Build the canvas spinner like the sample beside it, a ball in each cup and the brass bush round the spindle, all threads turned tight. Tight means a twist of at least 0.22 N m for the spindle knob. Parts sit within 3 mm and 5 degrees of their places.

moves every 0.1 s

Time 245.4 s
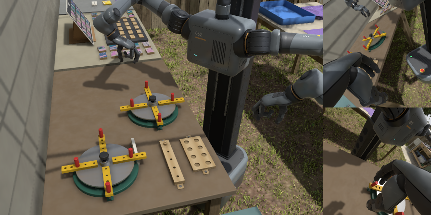C536 R457670592500600500600500492050t517514624i527580625m506580625r487540567e473608666 L600669471500600500587500450051t517487624i527420624m506420625r487460566e673621523

R485500507500502500500
hold
hold
R500500500
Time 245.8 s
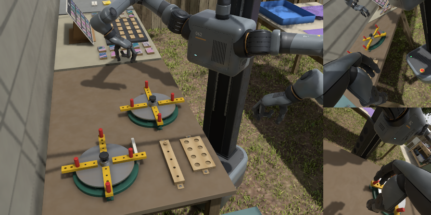C536 R455669593500600500600500491050t517514624i527580625m506580625r487540567e473608666 L600670471500600500587500450051t517487624i527420624m506420625r487460566e673621523

hold
hold
hold
hold
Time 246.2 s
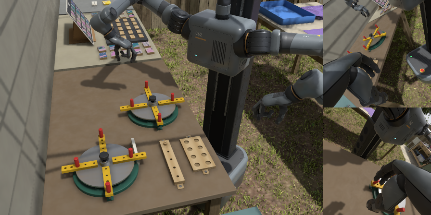C536 R455670593500600500600500491050t517514624i527580625m506580625r487540567e473608666 L600669471500600500587500450051t517487624i527420624m506420625r487460566e673621523

hold
